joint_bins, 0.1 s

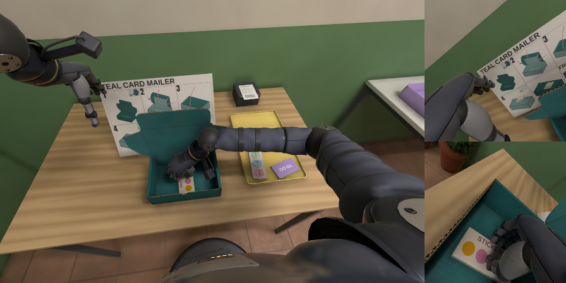R joints 54 30 -83 102 69 -49 -19, 417 18 807, 0 1 -100, 8 100 1, 22, tips 16 33 121, 21 69 124, 4 72 124, -13 77 122, -27 77 109. L joints 88 49 -66 121 65 -97 65, 505 175 1126, 0 0 -100, -100 0 0, 96, tips 15 12 123, 21 -106 124, 4 -106 125, -13 -107 122, -28 -104 102. Torso joints 711. Base. Head -15 54. Camera 119 -18 1413, 58 -15 -80, -25 -97 0

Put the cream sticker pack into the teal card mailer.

128 128 128 128 128 128 128 79 128 127 128 128 128 128 128 128 128 128 128 128 128 128 128 128 128 128 128 128 128 128 255 128 128 128 128 128 128 128 128 128 128 128 128 128 128 128 128 128 128 128 128 128
